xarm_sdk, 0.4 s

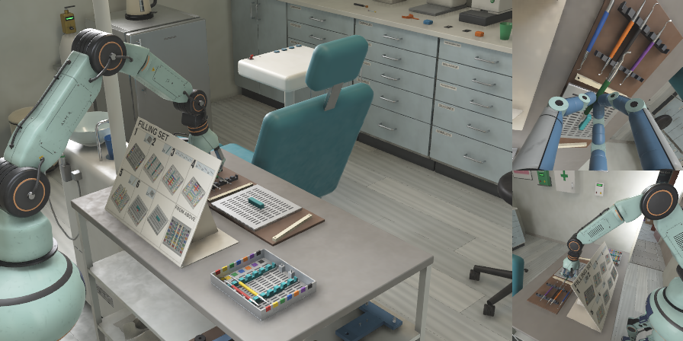R 594 77 102, 25 1 -97, 97 1 25, 3, tips 0 -11 146, 6 6 144, -6 5 144. Base. Camera -466 -1467 1015, 56 70 -44, 77 -63 -3
arm.set_servo_cartesian([593.6, 77.2, 101.5, 165.7, -0.4, 90.7])
arm.set_gripper_position(18)
arm.move_thumb(0.0, -11.4, 146.0)
arm.move_index(6.5, 5.7, 143.9)
arm.move_middle(-6.2, 5.5, 144.0)
base.move(0.0, 0.0, 0.0)

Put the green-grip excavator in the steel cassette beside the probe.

arm.set_servo_cartesian([601.1, -22.3, 119.7, 160.6, 1.3, 90.3])
arm.set_gripper_position(0)
arm.move_thumb(0.0, -4.1, 142.5)
arm.move_index(2.0, 1.3, 140.8)
arm.move_middle(-1.3, 0.3, 140.6)
base.move(0.0, 0.3, 0.0)
